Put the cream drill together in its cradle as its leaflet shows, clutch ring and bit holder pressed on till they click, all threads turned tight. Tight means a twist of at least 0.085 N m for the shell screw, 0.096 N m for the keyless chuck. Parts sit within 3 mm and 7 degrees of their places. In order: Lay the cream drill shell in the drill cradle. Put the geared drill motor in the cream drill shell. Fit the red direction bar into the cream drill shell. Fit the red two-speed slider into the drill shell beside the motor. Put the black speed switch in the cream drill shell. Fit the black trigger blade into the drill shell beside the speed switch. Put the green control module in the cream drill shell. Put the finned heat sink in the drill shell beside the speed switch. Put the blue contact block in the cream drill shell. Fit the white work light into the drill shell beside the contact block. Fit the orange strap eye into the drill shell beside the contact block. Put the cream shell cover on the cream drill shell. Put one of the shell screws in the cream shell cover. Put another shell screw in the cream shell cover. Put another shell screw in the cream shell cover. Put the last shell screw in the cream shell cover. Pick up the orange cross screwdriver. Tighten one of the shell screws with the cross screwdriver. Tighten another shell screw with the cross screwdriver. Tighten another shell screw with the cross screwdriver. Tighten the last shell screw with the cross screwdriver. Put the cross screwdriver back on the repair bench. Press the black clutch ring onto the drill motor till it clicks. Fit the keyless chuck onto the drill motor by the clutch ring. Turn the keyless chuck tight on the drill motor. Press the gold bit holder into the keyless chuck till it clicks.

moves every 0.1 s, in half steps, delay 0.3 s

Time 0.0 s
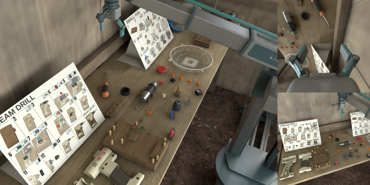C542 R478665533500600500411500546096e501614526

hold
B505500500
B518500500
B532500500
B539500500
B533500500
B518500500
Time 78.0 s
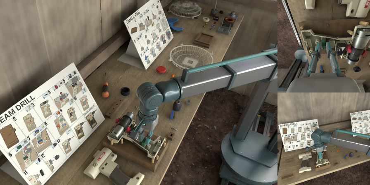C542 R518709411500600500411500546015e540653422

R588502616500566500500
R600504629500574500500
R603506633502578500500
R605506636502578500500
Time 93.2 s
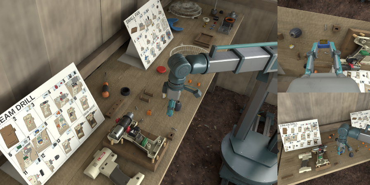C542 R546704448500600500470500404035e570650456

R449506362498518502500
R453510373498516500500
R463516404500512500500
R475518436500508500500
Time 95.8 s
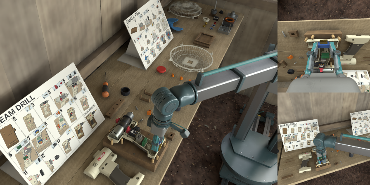C542 R530710406499600500455500411035e552655418

R500502500500500500506
hold
hold
hold
hold
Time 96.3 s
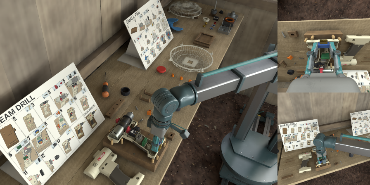C542 R530711406499600500455500411036e552655418

R500492500
R500482500
R500470502500502500500
R501464506500506500487
R503472525500520500500
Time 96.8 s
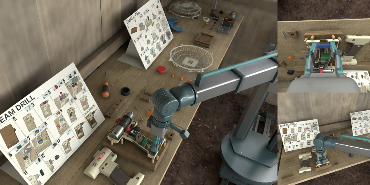C542 R530711406499600500455500411041e552655418

R508484546500540500500
R512496576500562500500
R517500595500580500500
R518502609500590500500
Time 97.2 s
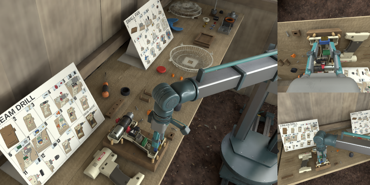C542 R530706408499600500450500414030e553651419

R519504614500596500500
R519504616500596500500
R521504616500598500500
R521504616500598500500
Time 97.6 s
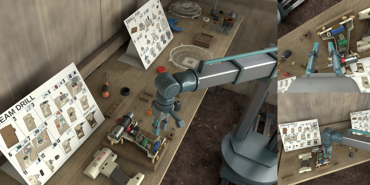C542 R533705422499600500418499443028e555650431

R521504616500598500500
R519504616500596500500
R519504616500596500500
R519504616500596500500
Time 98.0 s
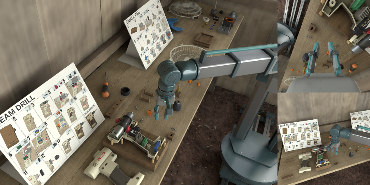C542 R536706441499600500400499493028e559651447

R519504616500598500500
R519506616500598498500
R519506616500598498500
R519506616500598500500
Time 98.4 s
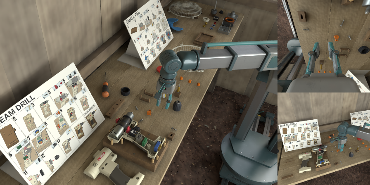C542 R539707460499600500411499545028e563652464

R519510616500596500500
R520524612500594500500
R517540603500586500500
R513544580500568500500
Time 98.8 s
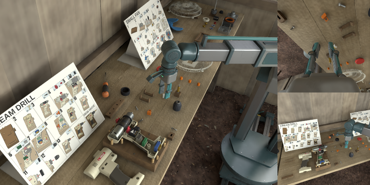C542 R542708478500600500447500585028e566653480

R510536555500546500500
R505522527
R502510513
hold
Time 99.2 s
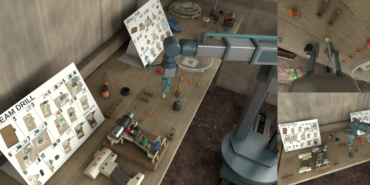C542 R545713494500600499490501600028e569657495

hold
hold
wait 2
R500510500502498498500
R500520500502494498500
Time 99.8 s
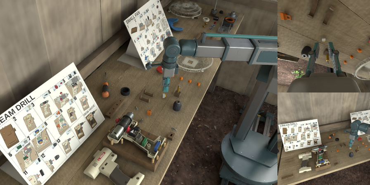C542 R545715496500600500497500600028e570659498

R500536500500492500500
R500544500
R500548500500496500500
R500544500
R500536500
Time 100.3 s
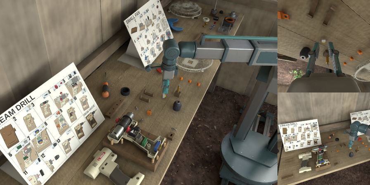C542 R545719496500600500494500600028e570661497

R500522500
hold
hold
R500502500
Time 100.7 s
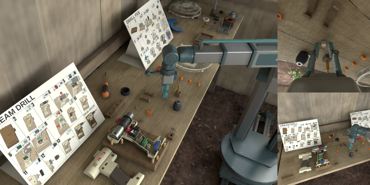C542 R545726496500600500493500600028e570668498

R500502500500500500472
hold
hold
hold
hold
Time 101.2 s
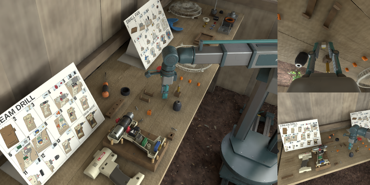C542 R545727496500600500493500600028e570669497

hold
hold
hold
R500492500
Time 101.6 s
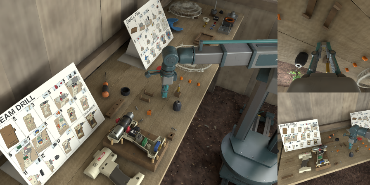C542 R545727496500600500493500600013e570669497

R500484500
R500476492500496500500
R498474477500492500500
R493472442500478500500
R488470404500466500500
R484466369500452500500
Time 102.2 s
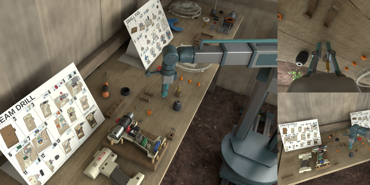C542 R545725496500600500493500600013e570667497

R482464350500446500500
R481460340498442500500
R480460337498442500500
R480460337498440500500
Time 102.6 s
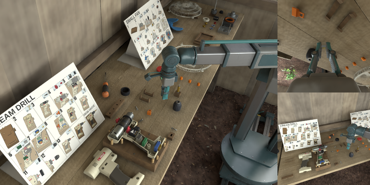C542 R543720484500600501477499597013e568663487

R480462337498440500500
R480460337500440500500
R482460338500442500500
R481466342500444500500
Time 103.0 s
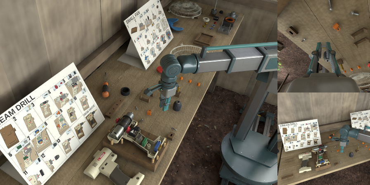C542 R540714458500600501447499585013e564658464

R483474352498446500500
R487488386498458500500
R492498423498472500500
R495504460
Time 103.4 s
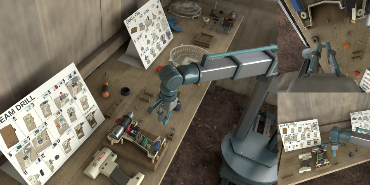C542 R537707432500600501422499563013e560652441

R497504481498494500500
R499502494
hold
hold
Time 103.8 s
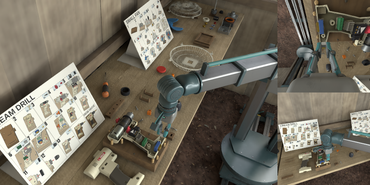C542 R535706417500600500412500547013e558651428

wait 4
R500502500
R500506500
R500512502
R500516502
R500520502
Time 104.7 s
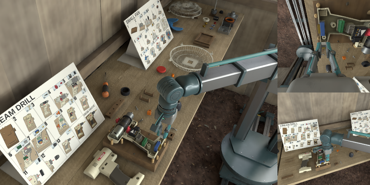C542 R535706416500600500411500546013e557651427

R500522500
R500518500502500502500
R500514500
hold
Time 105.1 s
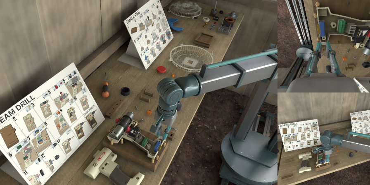C542 R535709416500600500411500546013e557653428

R500504500500500500500
hold
hold
R500502500500500500510
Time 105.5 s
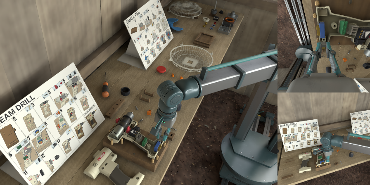C542 R535711416499600500411499546013e558655427

R500502500500500500506
hold
hold
hold
hold
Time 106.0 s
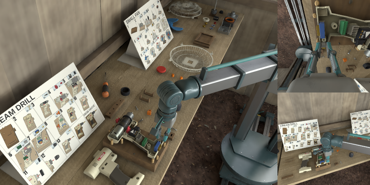C542 R535711416499600500411499546017e558656427

R500492500
R500482500
R500470500
R499464504500504500513
R498472512500520500500
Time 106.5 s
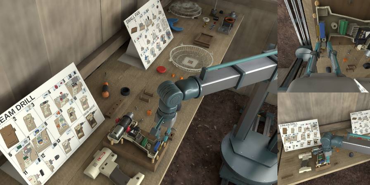C542 R535711416499600500411499546019e558655427

R496484524500540500500
R491494537500562500500
R489500547500580500500
R490502553500590500500
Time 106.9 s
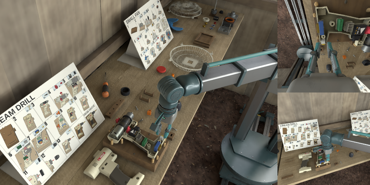C542 R535706417499600500414499551024e558651428

R489504557500594500500
R489504557500596500500
R489504557500596500500
R489504557500598500500
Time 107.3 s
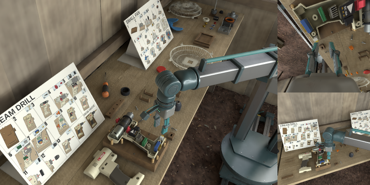C542 R534706424500600500443499582032e557651433

R489504557500598500500
R489504557500598500500
R487504557500596500500
R487504557500596500500
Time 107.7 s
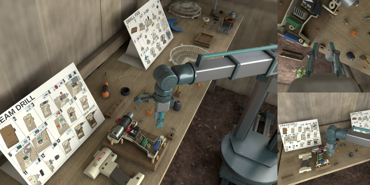C542 R532706434500600500493500600032e555651442

R487504557500596500500
R489504557500598500500
R489504557500598500500
R489504557500598500500
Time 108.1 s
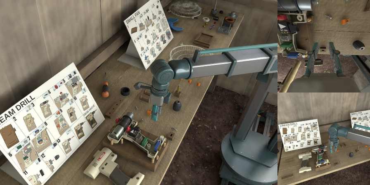C542 R530707443500600500545500589032e554652450

R489504557500596500500
R489504557500596500500
R489510557500596500500
R488524555500594500500
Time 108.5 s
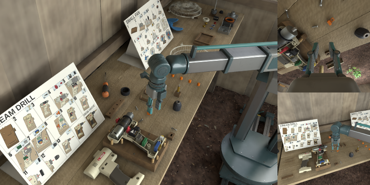C542 R528708452500600500585500553032e552652458

R488538551500586500500
R493542539500566500500
R495536526500546500500
R497520514
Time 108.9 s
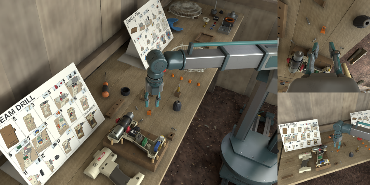C542 R526710461500600500600500503032e551654466

R499510506
hold
hold
hold
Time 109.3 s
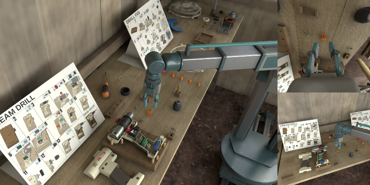C542 R525715465500600499597499477032e550659471

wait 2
R500510500
R500522500
R500536500
R500544498
R500546498
